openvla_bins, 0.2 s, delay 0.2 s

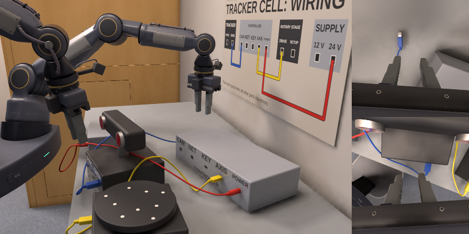R -230 45 720, 13 91 40, 65 23 -72, 27. L 95 -26 1056, 0 95 31, 71 22 -67, 33. Base. Camera 415, 0 -95 -30

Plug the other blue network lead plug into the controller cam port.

128 128 128 128 128 128 62 128 128 128 128 128 128 76 129 128 129
